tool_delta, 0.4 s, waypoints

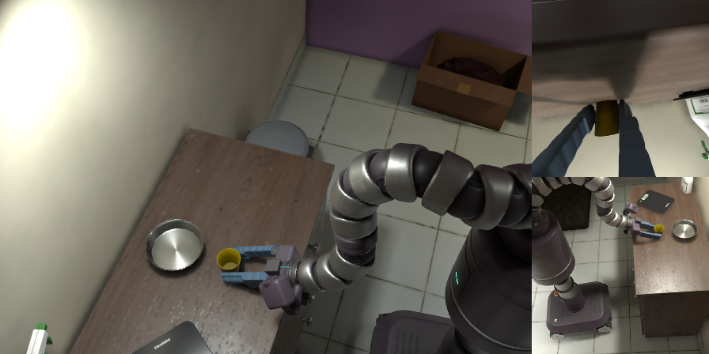R -127 1387 690, -86 45 23, -25 1 -97, 51. Camera 1409, -2 81 58, 100 2 0

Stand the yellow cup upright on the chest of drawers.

R502504496500501501538
